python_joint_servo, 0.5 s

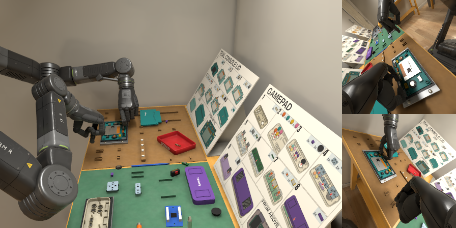R joints 40 15 -64 125 13 -105 59, 356 12 65, 0 0 -100, 98 22 0, 0, tips 21 44 80, 17 47 124, 6 43 74, -10 40 66, -22 38 60. L joints 51 29 -40 66 84 -92 -80, 504 190 15, 0 0 -100, 21 98 0, 8, tips 18 -31 107, 18 -62 108, 6 -45 62, -10 -43 56, -22 -41 51. Torso joints 333. Base. Camera 279 -889 538, 33 85 -41, 93 -36 -1
right.servo_j([0.701, 0.267, -1.113, 2.182, 0.227, -1.835, 1.032])
right.gripper.move(0.000)
right.move_thumb(0.021, 0.044, 0.080)
right.move_index(0.017, 0.047, 0.124)
right.move_middle(0.006, 0.043, 0.074)
right.move_ring(-0.010, 0.040, 0.066)
right.move_little(-0.022, 0.038, 0.060)
left.servo_j([0.891, 0.509, -0.700, 1.160, 1.469, -1.606, -1.400])
left.gripper.move(0.008)
left.move_thumb(0.018, -0.031, 0.107)
left.move_index(0.018, -0.062, 0.108)
left.move_middle(0.006, -0.045, 0.062)
left.move_ring(-0.010, -0.043, 0.056)
left.move_little(-0.022, -0.041, 0.051)
torso.move(0.333)
base.move(0.000, 0.000, 0.000)

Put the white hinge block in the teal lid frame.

right.servo_j([0.701, 0.267, -1.112, 2.181, 0.227, -1.834, 1.031])
right.move_thumb(0.022, 0.045, 0.080)
right.move_index(0.018, 0.047, 0.124)
right.move_middle(0.007, 0.043, 0.074)
left.servo_j([0.881, 0.509, -0.701, 1.155, 1.465, -1.595, -1.411])
left.gripper.move(0.000)
left.move_thumb(0.018, -0.035, 0.104)
left.move_index(0.019, -0.057, 0.107)
left.move_middle(0.006, -0.044, 0.063)
left.move_ring(-0.010, -0.044, 0.055)
left.move_little(-0.021, -0.041, 0.051)
